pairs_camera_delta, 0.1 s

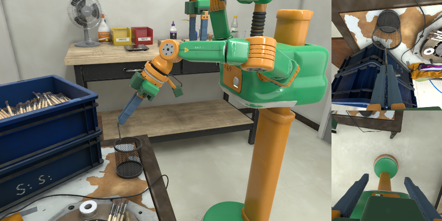R 102 -211 818, 0 92 40, -27 -39 88, 80. L -121 23 687, -60 75 29, 23 51 -83, 2. Camera 480, 0 -92 -40

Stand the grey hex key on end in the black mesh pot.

R: position x=+0 y=+0 z=+0 rotation rx=+0.0 ry=+0.0 rz=-0.1 | L: position x=-6 y=-5 z=+9 rotation rx=-8.7 ry=+10.0 rz=+2.7 grip=-2
